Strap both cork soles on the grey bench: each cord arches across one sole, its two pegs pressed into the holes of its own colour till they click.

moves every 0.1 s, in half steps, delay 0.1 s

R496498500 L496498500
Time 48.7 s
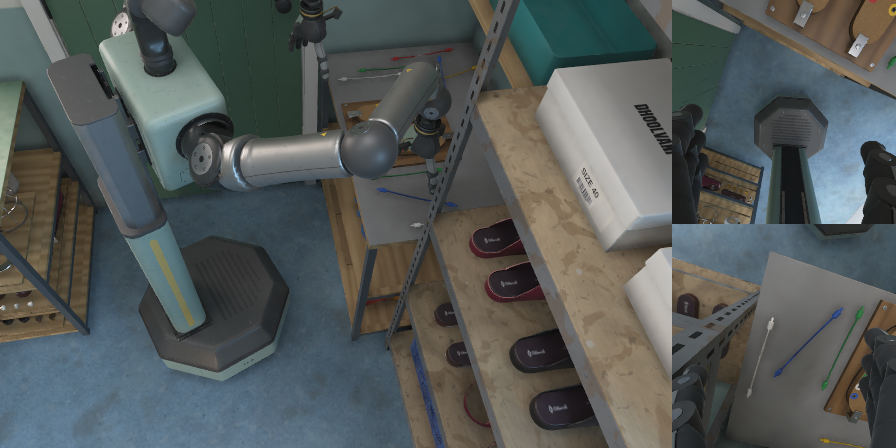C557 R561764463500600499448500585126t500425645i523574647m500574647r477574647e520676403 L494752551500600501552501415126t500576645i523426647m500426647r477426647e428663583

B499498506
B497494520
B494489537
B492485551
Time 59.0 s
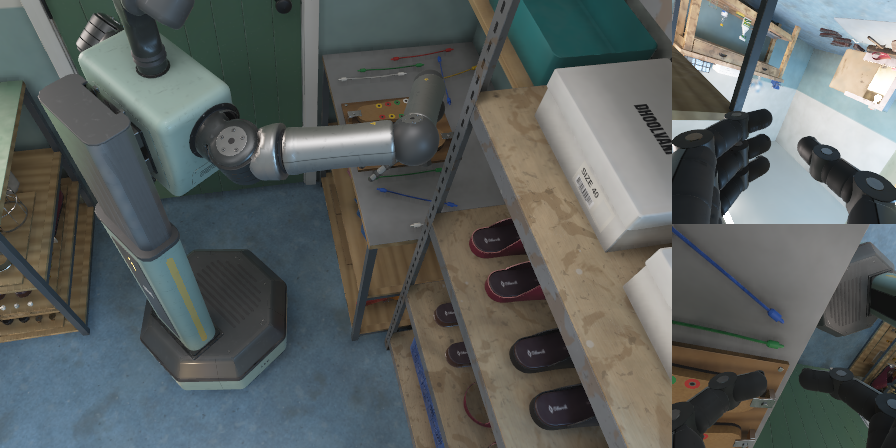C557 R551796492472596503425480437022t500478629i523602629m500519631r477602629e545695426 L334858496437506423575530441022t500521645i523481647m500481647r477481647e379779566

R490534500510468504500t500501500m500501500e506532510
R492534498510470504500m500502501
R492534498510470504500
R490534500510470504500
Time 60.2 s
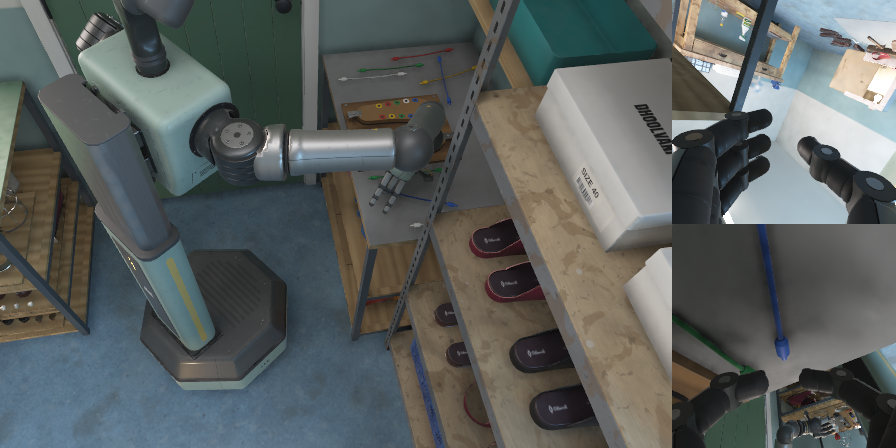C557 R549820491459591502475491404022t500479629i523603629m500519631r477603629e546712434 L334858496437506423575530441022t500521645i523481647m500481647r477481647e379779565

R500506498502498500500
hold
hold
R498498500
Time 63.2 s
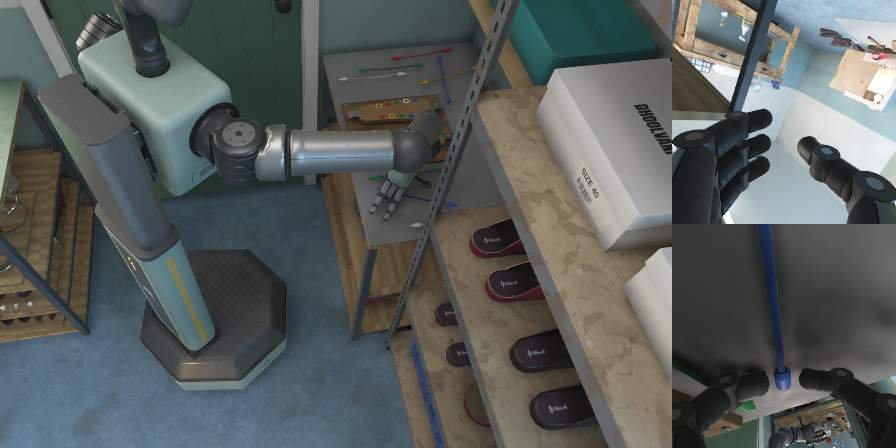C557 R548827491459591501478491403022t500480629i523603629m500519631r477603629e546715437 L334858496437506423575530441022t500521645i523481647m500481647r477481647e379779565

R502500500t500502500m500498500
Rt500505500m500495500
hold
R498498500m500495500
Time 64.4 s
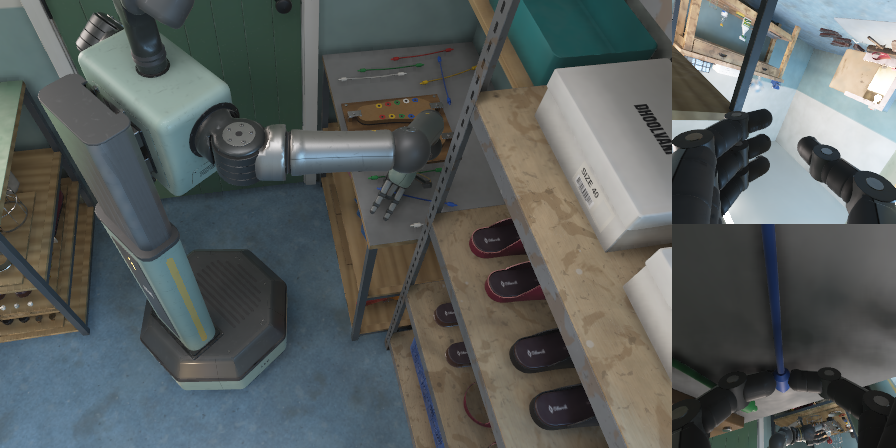C557 R549827491459591501478491403008t500485629i523599632m500510630r477599632e546715437 L334858496437506423575530441022t500521645i523481647m500481647r477481647e379779565

R498502498i500494505m500495498r500494505
Rt500503499i500494505r500494505
R498504500r500493505
Ri500494505r500497502
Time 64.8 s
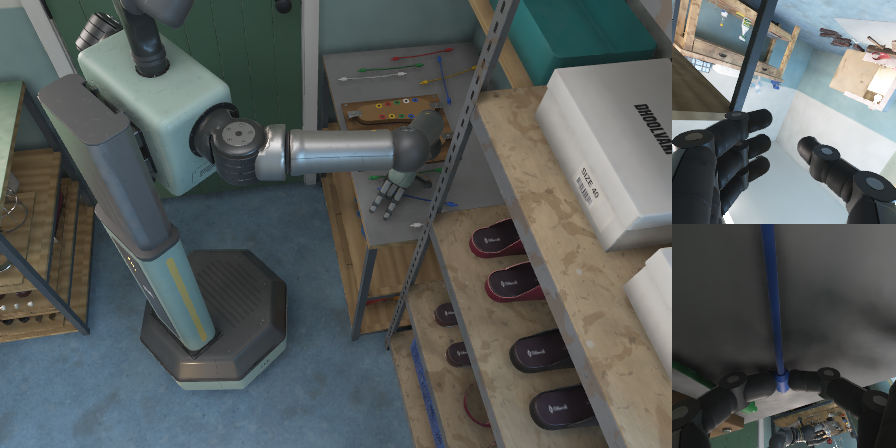C557 R549827491459591500478491403007t500485628i523597634m500510630r477593638e546716438 L334858496437506423575530441022t500521645i523481647m500481647r477481647e379779565

hold
Rr500498501
hold
Rt500506497i500496503m500490495r500498501
Rt500514491m500478484
R498496500500500498500t500522484m500468472r500498501
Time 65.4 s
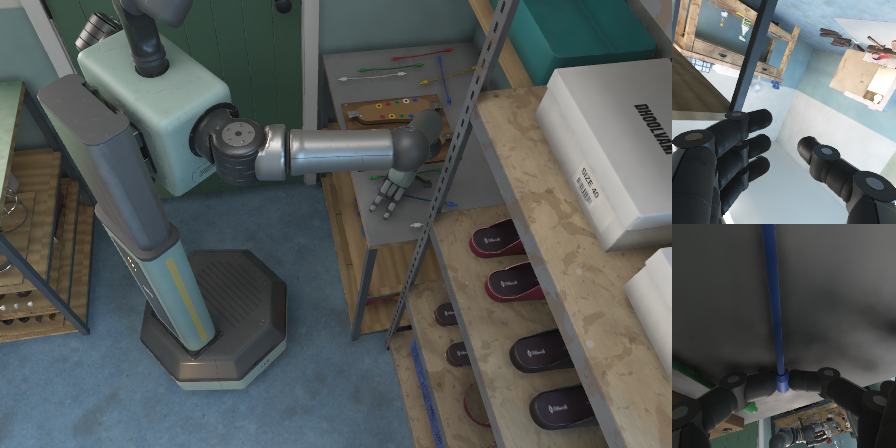C557 R549827491459591500478490403007t500486628i523597634m500510630r477588640e546716438 L334858496437506423575530441022t500521645i523481647m500481647r477481647e379779565

R498476502498500494500t500524481i500494505m500466467r500496502
R500446506497500486500i500494505r500495503
R502414508499500476500t500522484i500494504m500468472r500493504
R506394508505500468500t500519486i500494504m500472477r500493504
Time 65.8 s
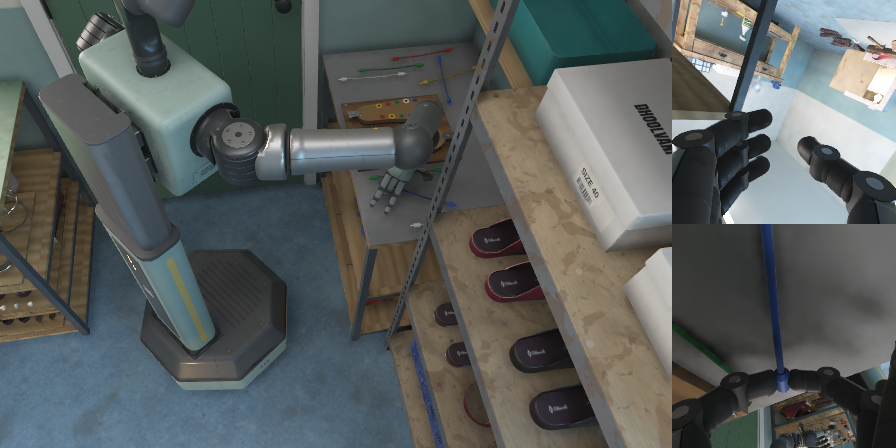C557 R549817493469595499477491403006t500486629i523591639m500510631r477584642e546709434 L334858496437506423575530441022t500521645i523481647m500481647r477481647e379779565

R512388509514498463500t500515489i500494503m500476482r500493503
R518392509520498459500t500512491i500495503m500480486
R526396511526498455500e487460419
R535404514530498453500t500512492i500496502r500498500e483470419
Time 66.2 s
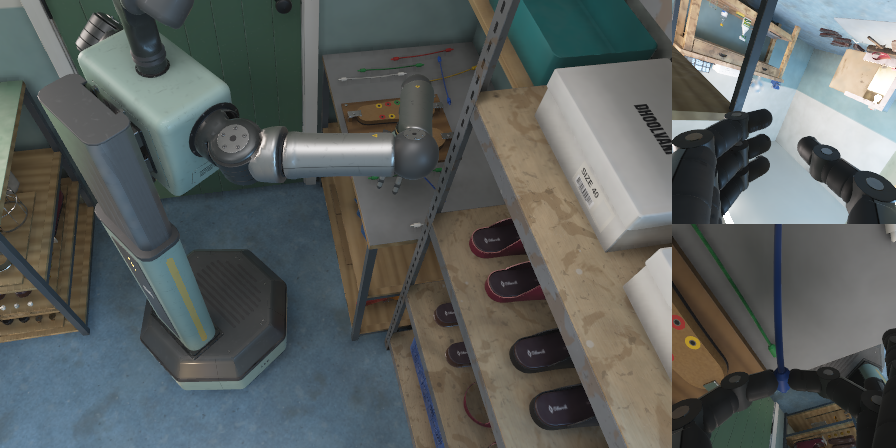C557 R554793495499599513479513403006t500486629i523585642m500510631r477577646e544698416 L334858496437506423575530441022t500521645i523481647m500481647r477481647e379779565

R545418518532498451500i500498501r500499500
R557432524532498449500
R569450531532496447500t500513491i500499500m500479485r500502500
R577466535530496447500t500514490m500478484
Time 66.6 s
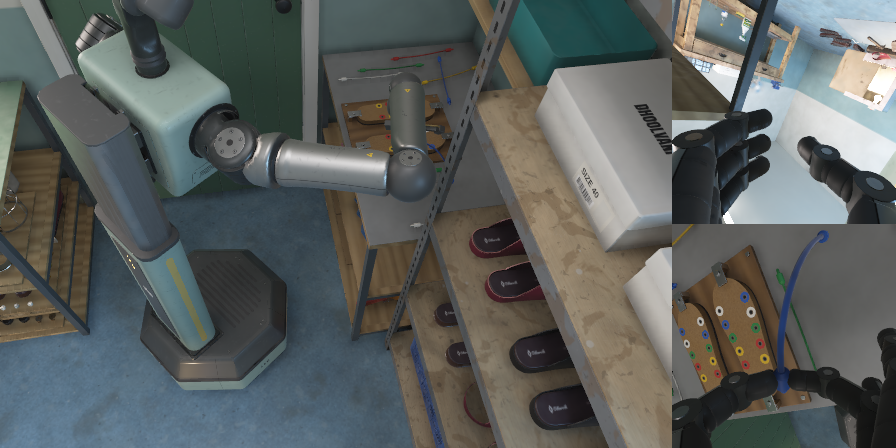C557 R565779500530589534489538408006t500486629i523582644m500510631r477576646e542697405 L334858496437506423575530441022t500521645i523481647m500481647r477481647e379779565

R582482540526496449500t500517488m500474480
R584504544522494449500t500519486i500498501m500471476e504530498
R582532546512494450500t500521484i500497501m500468472e511530524
R572558547502494454500t500523481m500466467e518540551
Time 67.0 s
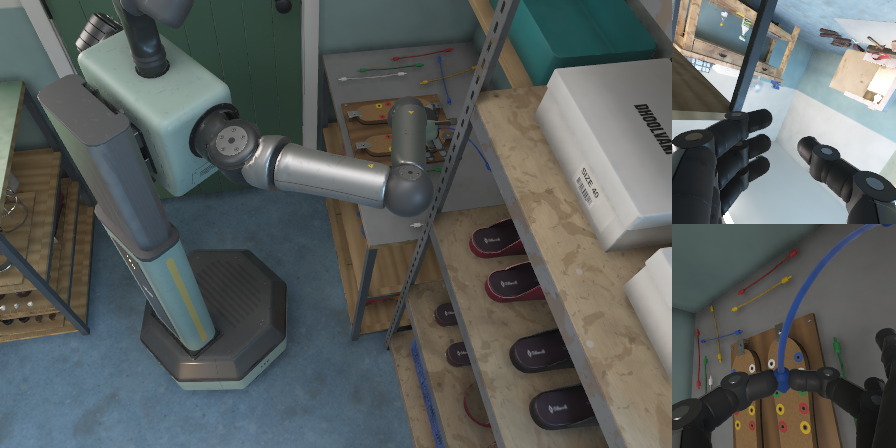C557 R586778511560563550512554417006t500486629i523580644m500510631r477578646e542704402 L334858496437506423575530441022t500521645i523481647m500481647r477481647e379779565

R550584550490494462500t500524480m500465465r500500499e523548579
R524598555481496467500e521546607
R505596562475498469500e514544631
R495588562471498469500t500524479e506540636
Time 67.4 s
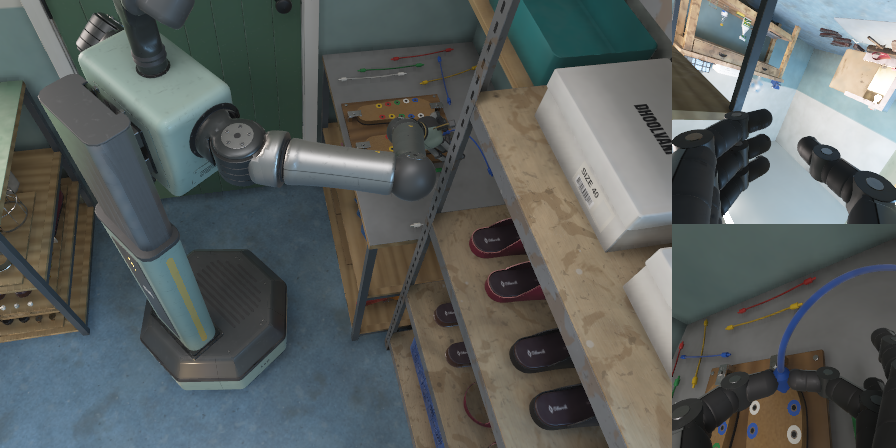C557 R594797522573551545527538412006t500486629i523578645m500510631r477577645e546713423 L334858496437506423575530441022t500521645i523481647m500481647r477481647e379779565

R494574550471498471500e495542620
R495558532475500475500
R497542514485500483500
R500528506492500492500t500523481i500499501m500466468r500499501
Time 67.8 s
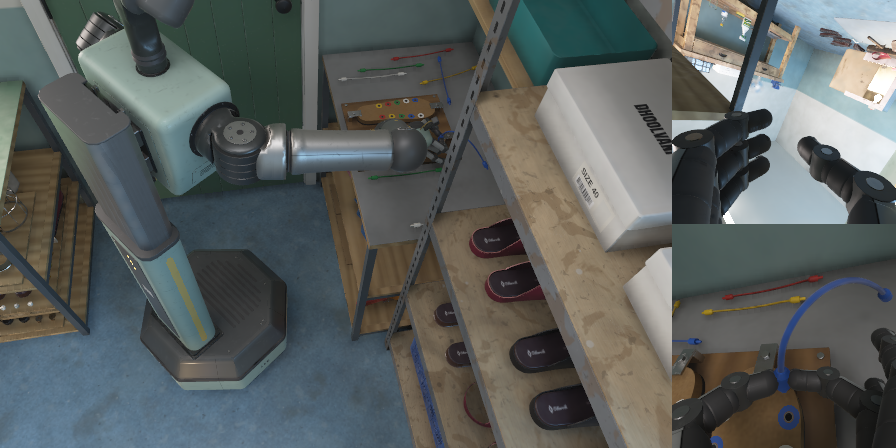C557 R594810530582544537533517407006t500486629i523578645m500510631r477578645e545720443 L334858497437506423575530441022t500521645i523481647m500481647r477481647e379779565

R500514500t500520484i500495502m500469473r500495502
Rt500517488i500493503m500473479r500494503
Rt500514490i500495502m500478484r500494502
Rt500512491i500499500m500480486r500499501
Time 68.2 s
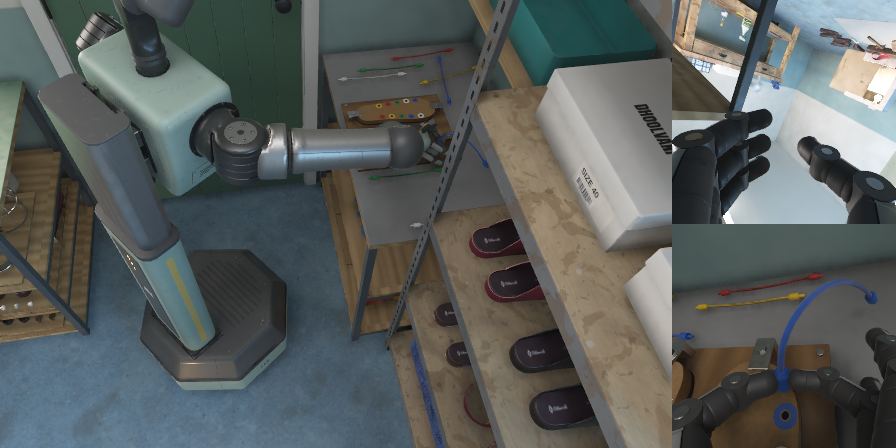C557 R594812530582544536533516407006t500486629i523573647m500510631r477573647e544722445 L334858496437506423575530441022t500521645i523481647m500481647r477481647e379779565

Ri500502499r500502499
Ri500504498r500504499
hold
R498500500498500498500t500512492i500503499r500503499
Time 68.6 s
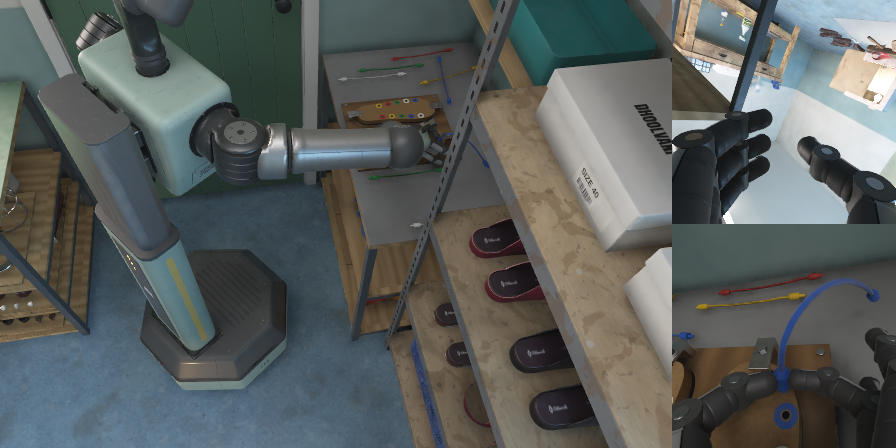C557 R594812530582544536533516407006t500486629i523575646m500510631r477576646e544722445 L334858496437506423575530441022t500521645i523481647m500481647r477481647e379779565

R492500500494500496500m500481487
R488500499492500492500t500511493
R486500499490500490500m500482488
R486502497490500490500
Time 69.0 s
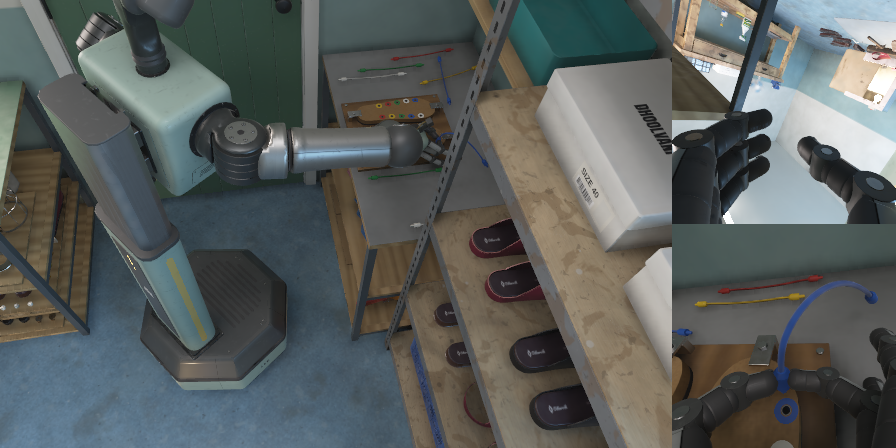C557 R593812530584542535534510406006t500486629i523577645m500510631r477577646e544722446 L334858496437506423575530441022t500521645i523481647m500481647r477481647e379779565

R488500499490500490500
R488500499490500490500
R488500497490502490500
R488502497490502490500
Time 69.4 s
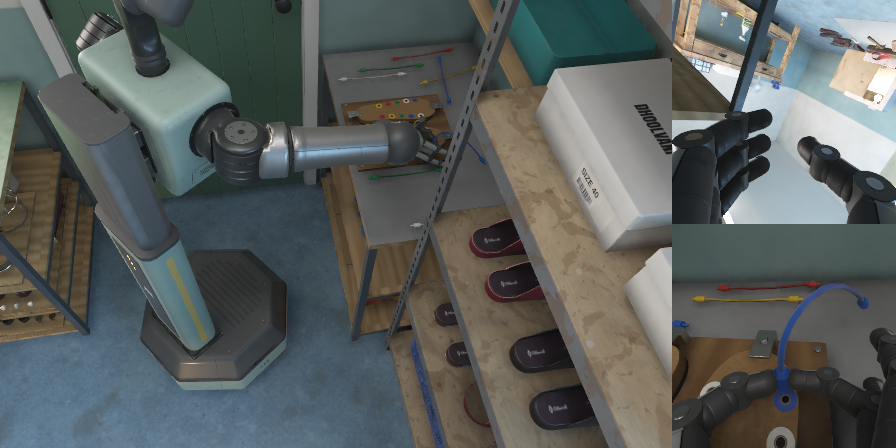C557 R590813530587537531534499406006t500486629i523577645m500510631r477577646e543724450 L334858496437506423575530441022t500521645i523481647m500481647r477481647e379779565

R492506500
R496508498
R498508498
R498506498
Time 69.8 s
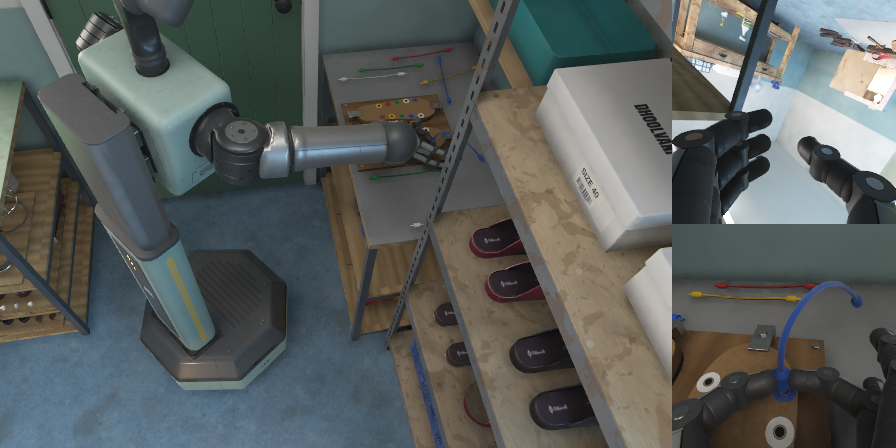C557 R589814530588536530533496406006t500486629i523577645m500510631r477577646e542726452 L334858496437506423575530441022t500521645i523481647m500481647r477481647e379779565

R498508498i500501500
R498512498t500513491m500479485r500501499
R498512500t500515489m500476482
R496510500t500517488m500474479
